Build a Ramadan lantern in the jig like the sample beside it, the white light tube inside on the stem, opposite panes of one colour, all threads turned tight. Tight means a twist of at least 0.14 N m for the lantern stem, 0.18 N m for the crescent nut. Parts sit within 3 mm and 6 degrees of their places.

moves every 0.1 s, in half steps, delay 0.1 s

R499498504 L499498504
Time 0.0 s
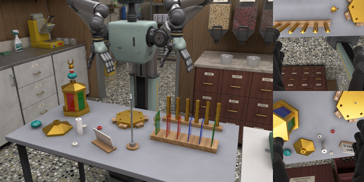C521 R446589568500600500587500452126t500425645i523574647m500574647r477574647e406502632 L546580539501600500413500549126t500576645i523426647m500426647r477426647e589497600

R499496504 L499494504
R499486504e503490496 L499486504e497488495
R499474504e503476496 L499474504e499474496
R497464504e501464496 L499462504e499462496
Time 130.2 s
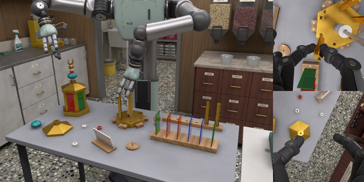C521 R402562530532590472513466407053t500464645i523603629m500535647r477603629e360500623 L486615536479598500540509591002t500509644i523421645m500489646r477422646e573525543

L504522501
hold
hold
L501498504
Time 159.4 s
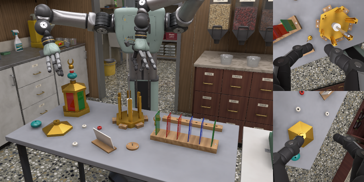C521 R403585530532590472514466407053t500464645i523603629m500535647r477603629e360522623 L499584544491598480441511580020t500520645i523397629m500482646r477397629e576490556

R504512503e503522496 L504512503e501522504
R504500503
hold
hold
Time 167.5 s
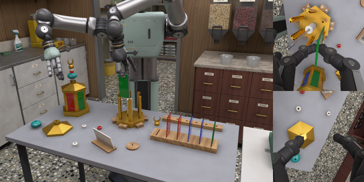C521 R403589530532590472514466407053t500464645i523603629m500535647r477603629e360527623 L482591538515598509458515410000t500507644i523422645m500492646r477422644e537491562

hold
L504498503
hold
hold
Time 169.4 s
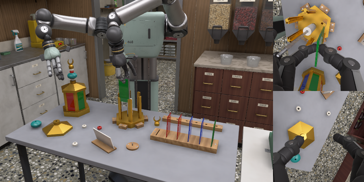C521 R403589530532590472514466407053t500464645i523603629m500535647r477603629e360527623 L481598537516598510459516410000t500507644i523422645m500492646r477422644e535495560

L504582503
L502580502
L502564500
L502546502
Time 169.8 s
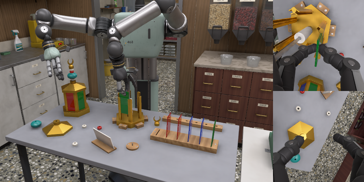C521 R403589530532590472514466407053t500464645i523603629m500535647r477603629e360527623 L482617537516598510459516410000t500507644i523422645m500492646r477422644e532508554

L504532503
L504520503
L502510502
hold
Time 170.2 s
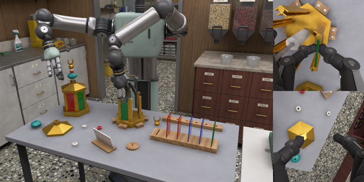C521 R403589530532590472514466407053t500464645i523603629m500535647r477603629e360527623 L482624537516598510459516410000t500507644i523422645m500492646r477422644e531511552

hold
L502498502
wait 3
L504500503t500483491m500527484r500501501
Lt500493497m500512495
Lt500501500m500501500r500500499
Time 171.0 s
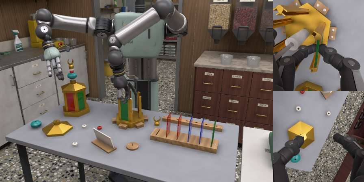C521 R403589530532590472514466407053t500464645i523603629m500535647r477603629e360527623 L482624537516598510459516410000t500507644i523422645m500492646r477422644e531511552

Lm500499500r500500499
L502502502t500501500
L502498502r500499500
L502482502t500503500i500498499m500499500r500498500
L500466498t500508500i500493497m500494500r500493497
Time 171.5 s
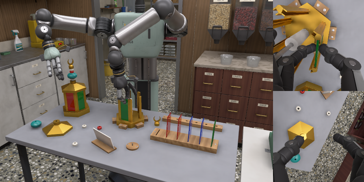C521 R403589530532590472514466407053t500464645i523603629m500535647r477603629e360527623 L482624537516598510459516410002t500509644i523422645m500490646r477422644e531512552

L491460478t500511500i500486492m500491500r500488494
L481460456t500508500i500486492m500494500r500486492e474502510
L472462437i500488492r500487492e458518511
L471466428500496500500i500490492r500489492
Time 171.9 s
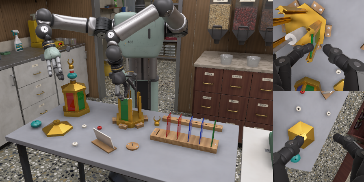C521 R403588530532590471514466407053t500464645i523603629m500535647r477603629e360527623 L479616532516598510459515410018t500518644i523410639m500483646r477411639e529509554

L494474440500484500500i500495496r500492493
L527484458498468500500i500492493r500494495
L570494469498448502500
L602500474498430502500i500496496
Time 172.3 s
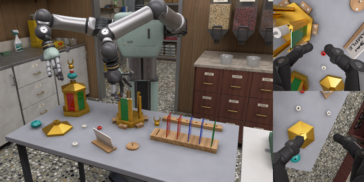C521 R402589530532590472513466407053t500464645i523603629m500535647r477603629e360527623 L477611519515598512470516406020t500520644i523401633m500482646r477399630e525512555

L618508475498418500500i500498498e620506461
L622512476500414500500i500498498e625510470
L619514477500412500500i500498498
L619518477498412498500i500497497
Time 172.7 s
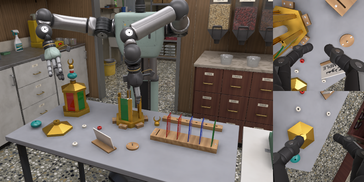C521 R403589529532590472514466407053t500464645i523603629m500535647r477603629e360527623 L501613513506598516527514405020t500520644i523400631m500482646r477397629e551513547

L615524479498414498500
L609528480500418500500
L592528483500432500500
L571526487500448498500
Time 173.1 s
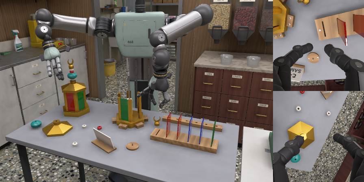C521 R403589530532590472513466407053t500464645i523603629m500535647r477603629e360527623 L525618508496599516579513441020t500520644i523400632m500482646r477397629e579520546

L539526494500470498500
L516526499500488500500e504514499
L504516501
hold
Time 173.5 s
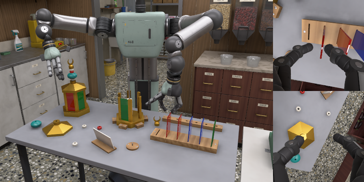C521 R403589530532590472514466407053t500464645i523603629m500535647r477603629e360527623 L535624506492599515592513463020t500520644i523400632m500482646r477397629e588525547

hold
hold
L506512501t500498501i500497498m500503501
L511526498t500497501m500504501
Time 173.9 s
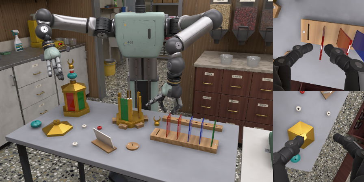C521 R403589530532590472514466407053t500464645i523603629m500535647r477603629e360527623 L535625506492599515592513463020t500520644i523400631m500482646r477397629e588525547

L508528499t500496500m500505500
L504518501t500495500m500506499
L504508503t500495500m500506500
L504502503t500495500m500505500
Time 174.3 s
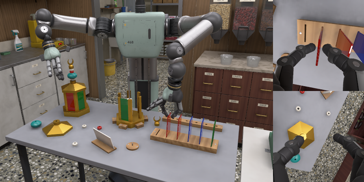C521 R403589530532590472514466407053t500464645i523603629m500535647r477603629e360527623 L536630505492599515592513463010t500516645i523398629m500488647r477397629e588528546

Lt500495500m500505500
Lt500495500m500505500
Lt500495500
Lt500493497i500502502m500513494r500502501
Lt500485492i500506505m500525485r500504504
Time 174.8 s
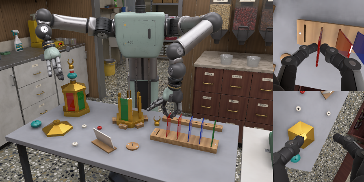C521 R403589530532590472514466407053t500464645i523603629m500535647r477603629e360527623 L536630505492599515592513463001t500511645i523398629m500492648r477397629e588528546

L502496502t500479487m500533476r500506505
L502480502i500506505m500532478r500506505
L501460504t500479488i500506505m500533478r500506505
L498440512500496500500i500507505r500506505
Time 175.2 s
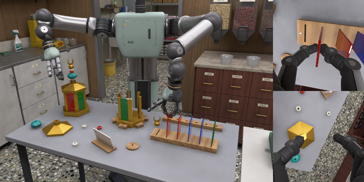C521 R403589530532590472514466407053t500464645i523603629m500535647r477603629e360527623 L536629505492599515592513463000t500509644i523403634m500494646r477403634e588527547

L494428525500492500500t500479489i500507505r500507505
L486422550500484500500e523460518
L476420573500478500500i500505503e530446527
L469426588500476502500r500503502e532450530
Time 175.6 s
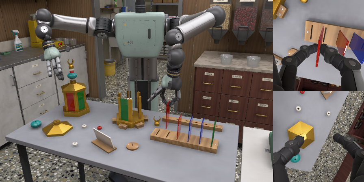C521 R403589530532590472514466407053t500464645i523603629m500535647r477603629e360527623 L534615511491599514594513469000t500509644i523411640m500494646r477411640e592520550

L468434596502474502500e532464528
L465442600502474502500i500503502r500503502
L465446602502474502500i500503502r500501501
L465446602502474502500
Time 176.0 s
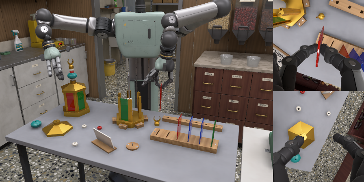C521 R403589530532590472514466407053t500464645i523603629m500535647r477603629e360527623 L526600531488599511598514487000t500509644i523415642m500494646r477413641e600511556

L461446599502474502500i500501500r500499499
L456456582502478500500i500499499r500498499
L447468560502484500500i500500499e465476492
L434486530502490502500i500502501e444482483
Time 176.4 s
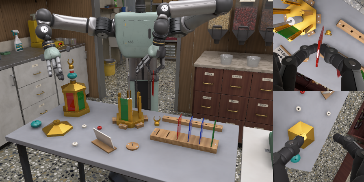C521 R403589530532590472514466407053t500464645i523603629m500535647r477603629e360527623 L517589551485599508599515506000t500509644i523417643m500494646r477415642e600507559

L430500509i500504502
L445512499
L470516499
L490510500
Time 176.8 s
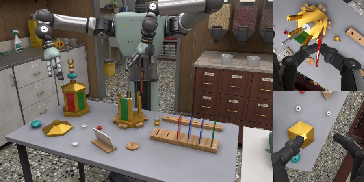C521 R402589529532590472513466407053t500464645i523603629m500535647r477603629e360527623 L502589554484598508598515510000t500509644i523420644m500494646r477413641e587505554

hold
hold
hold
hold
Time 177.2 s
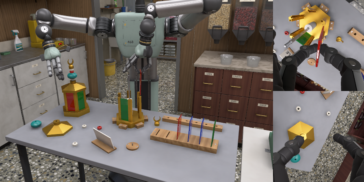C521 R403588530532590472514466407053t500464645i523603629m500535647r477603629e360527623 L502590554484598508598516510000t500509644i523420645m500494646r477413641e587506553

hold
hold
L497502506501500496500
L492506509499500492500
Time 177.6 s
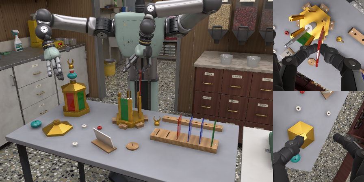C521 R402589530532590472513466407053t500464645i523603629m500535647r477603629e360527623 L501590554484598508598516510000t500509644i523420645m500494646r477413641e587506553

hold
L499500504
hold
hold
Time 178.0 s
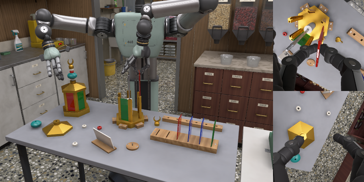C521 R402589530532590472513466407053t500464645i523603629m500535647r477603629e360527623 L500591554488599508599512510000t500509644i523420645m500494646r477413641e583505552

hold
L502500502
L502502502502500500500
L504506503
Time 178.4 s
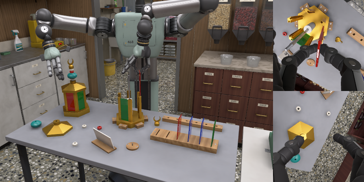C521 R403589530532590472514466407053t500464645i523603629m500535647r477603629e360527623 L500591554487599508599512510000t500509644i523420645m500494646r477413641e583505552

L504508503
L504508503
L504506501
L502504500
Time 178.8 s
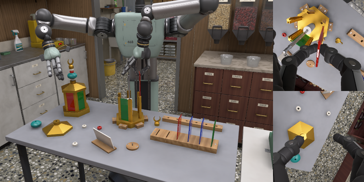C521 R403589530532590472514466407053t500464645i523603629m500535647r477603629e360527623 L500593555487599509599512510000t500509644i523420645m500494646r477413641e583507552

L502500502
hold
hold
L504520503
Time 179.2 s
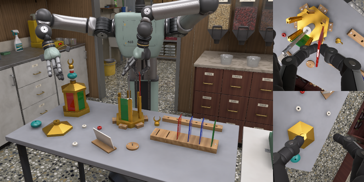C521 R403589530532590472514466407053t500464645i523603629m500535647r477603629e360527623 L500593554487599509599512510000t500509644i523420645m500494646r477413641e583507552

L504544501
L502566502e488532484
L500578500
L502582502
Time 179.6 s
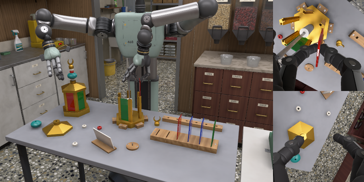C521 R403589530532590472514466407053t500464645i523603629m500535647r477603629e360527623 L500604554487599509599512510000t500509644i523420645m500494646r477413641e582511549

L502580502
L504564503
L504546503
L504532503
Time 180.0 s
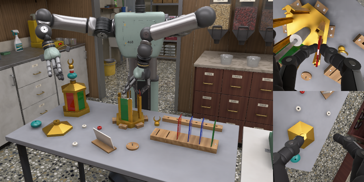C521 R403589530532590472514466407053t500464645i523603629m500535647r477603629e360527623 L500621554487599509599512510000t500509644i523420645m500494646r477413641e579523545

L502522502
L502510502
hold
hold
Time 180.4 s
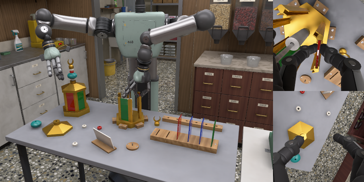C521 R403589530532590472514466407053t500464645i523603629m500535647r477603629e360527623 L500624555487599509599512510000t500509644i523420645m500494646r477413641e578525545

hold
Lt500489495m500518491
Lt500501500m500501500r500499500
Lm500499500
Lt500501500
Lt500501500m500500499r500500501
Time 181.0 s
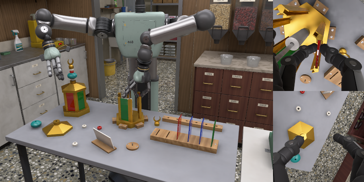C521 R403589530532590472514466407053t500464645i523603629m500535647r477603629e360527623 L500624555487599509599512510001t500511644i523420645m500492647r477413641e578525545

L502496500t500501500
L504480503t500505500i500499499m500496500r500499500
L508464503t500510500i500488493m500489500r500493495e509472508
L532460505i500486492m500490500r500490493
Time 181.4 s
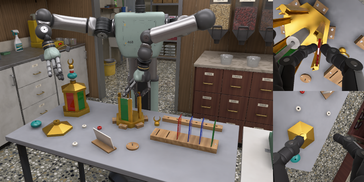C521 R403589530532590472514466407053t500464645i523603629m500535647r477603629e360527623 L501622554487599509599512510006t500514644i523420644m500490646r477412641e579524545

L558462506t500505500i500487492m500494500r500490492
L585460502i500488491r500491493
L598462494500502500500i500491492r500493494
L587476464500510500500i500493494r500493494e577488537
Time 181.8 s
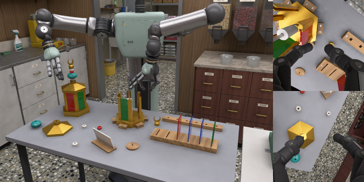C521 R403589530532590472513466407053t500464645i523603629m500535647r477603629e360527623 L514613555487599509599512510020t500520644i523403634m500482646r477403634e591519550

L566490432500520500500r500496496e543494523
L556500404500526500500e518498511
L555508391500528498500e502502500
L555512388500528500500e489502494
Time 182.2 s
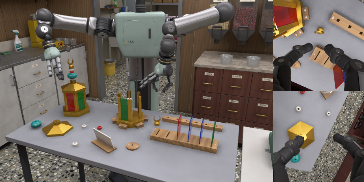C521 R403589530532590472513466407053t500464645i523603629m500535647r477603629e360527623 L531612535489599512599512492020t500520644i523398629m500482646r477398629e603517556

L555516391500526500500e480500489
L556522394498526500500e465504480
L552528397498528500500e456510474
L545532410498526500500e452514474
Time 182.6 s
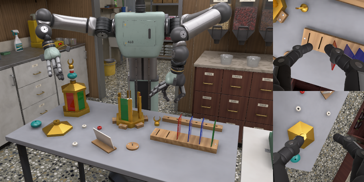C521 R403588530532590472514466407053t500464645i523603629m500535647r477603629e360527623 L541616514491599514596513475020t500520644i523398629m500482646r477398629e600518554

L536532427498520500500
L521530457498512500500
L511530484
L505518497
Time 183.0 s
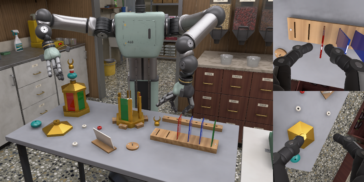C521 R403589530532590472514466407053t500464645i523603629m500535647r477603629e360527623 L548624501492599515592513463020t500520644i523398629m500482646r477398629e591522549

hold
L502498502
hold
hold
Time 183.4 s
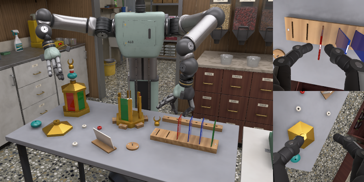C521 R403589530532590472514466407053t500464645i523603629m500535647r477603629e360527623 L548625500493599515592512463020t500520644i523398629m500482646r477398629e591523549

hold
L499498504
hold
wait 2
L504512499t500498500m500503500
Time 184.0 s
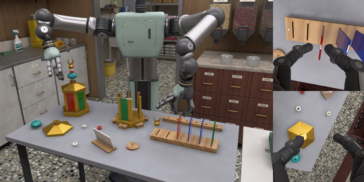C521 R403589530532590472514466407053t500464645i523603629m500535647r477603629e360527623 L547625501493599515592512463020t500520644i523398629m500482646r477398629e591523549

L509526497t500496500m500505500
L508528499
L504520503t500496500m500505500
Lt500496500m500505500
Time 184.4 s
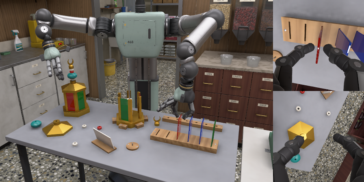C521 R403589530532590472514466407053t500464645i523603629m500535647r477603629e360527623 L548629500493599515592512463014t500517644i523398629m500486647r477398629e590525548

Lt500496500m500505500
L502498502t500496500m500505500
Lt500496500m500505500
Lt500496501m500505500
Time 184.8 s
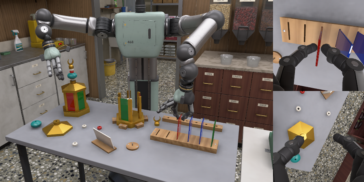C521 R403589530532590472514466407053t500464645i523603629m500535647r477603629e360527623 L548630500493599515592512463004t500513644i523398629m500491647r477398629e590526548

Lt500501500m500501499
Lt500493496i500502502m500513493r500502502
L502496502t500485492i500505504m500525485r500505504
L502478502t500479488i500506505m500531479r500506505
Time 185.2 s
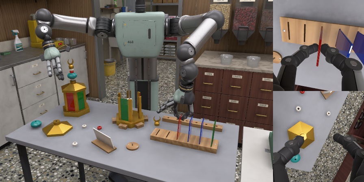C521 R403589530532590472514466407053t500464645i523603629m500535647r477603629e360527623 L548630500493599515592512463000t500511644i523399630m500494646r477398630e590526548

L499454504500502500500i500506505m500530480r500506505
L494434509500512500500i500506505m500530481r500506505
L483422515500528500500t500480490i500507505r500507505
L463408526500554500500i500507504r500507504e464432510
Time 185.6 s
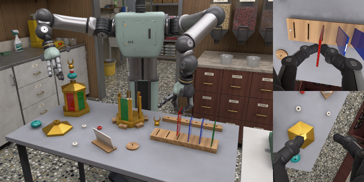C521 R403589530532590472514466407053t500464645i523603629m500535647r477603629e360527623 L547620501493599515590512457000t500510643i523406636m500495645r477406636e591521549

L445400538500576500500i500507504r500507504e443422511
L436398544500588500500i500507504r500507504e432418517
L431398547500592500500i500507504r500507504e427416524
L426406553500594500500i500507504r500507504
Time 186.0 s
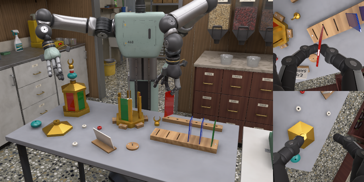C521 R403589530532590472514466407053t500464645i523603629m500535647r477603629e360527623 L535599508502599516552512415000t500510644i523415641m500495646r477414641e581505552

L419420558502596500500i500507503r500507503
L410446564502596500500
L399466570502598500500
L397484572500594500500
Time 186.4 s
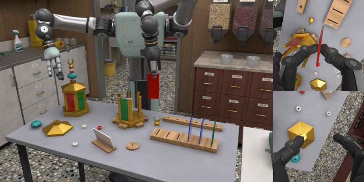C521 R403589530532590472514466407053t500464645i523603629m500535647r477603629e360527623 L516584521513599511482513402000t500510644i523422645m500495646r477422645e565489559

L395494574500592500500e416472531
L392500575502592500500e413476536
L394500578502590500500
L398498574502588502500
